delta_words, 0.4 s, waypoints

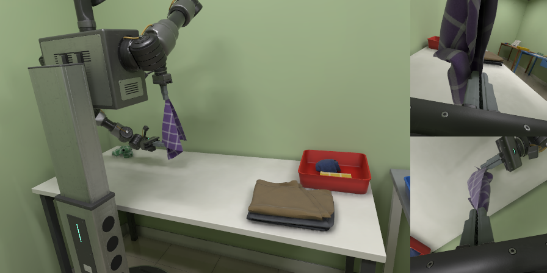R -223 230 1458, 6 100 5, -66 0 75, 2. L -268 485 1463, 83 -5 -55, -55 0 -83, 2. Base. Camera 636, -2 30 95, 100 8 0

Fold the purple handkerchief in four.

R right 7 down 8 near 15 tipnear 4 cw 13 tipleft 8 close 2 L left 31 up 17 away 12 tipaway 5 ccw 2 tipleft 8 close 2 B500500500
